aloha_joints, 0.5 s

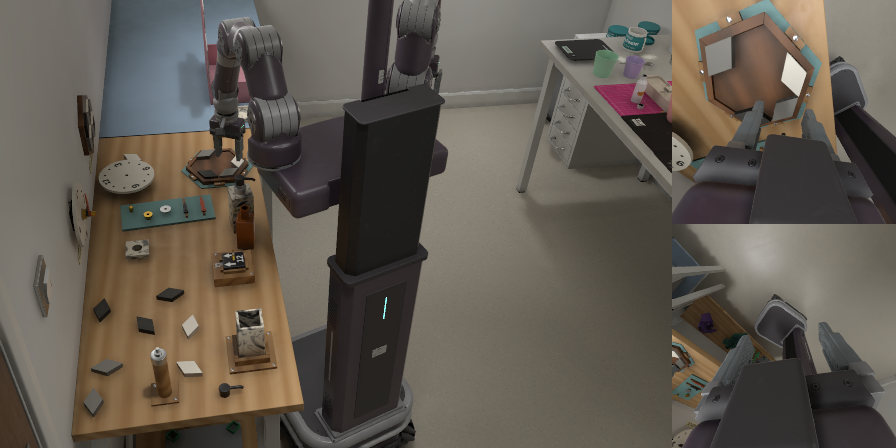R joints 44 10 13 135 0 22 -1, 246 -366 276, 0 0 -100, -68 -73 0, 94. L joints -6 38 55 60 1 26 -41, 467 147 79, 0 -1 -100, -72 -69 0, 56. Torso joints 825. Base. Camera -1233 800 1336, 65 -40 -64, -49 -87 5
[-0.098, 0.662, 0.968, 1.046, 0.013, 0.462, -0.718, 0.59, 0.762, 0.172, 0.226, 2.356, -0.005, 0.389, -0.010, 1.00, 0.825, 0.000, 0.000, 0.000]

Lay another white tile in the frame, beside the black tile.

[0.230, 0.374, 1.229, 1.269, 0.003, 0.274, -0.860, 0.59, 0.761, 0.164, 0.236, 2.350, -0.005, 0.392, -0.008, 1.00, 0.824, 0.000, 0.000, 0.000]
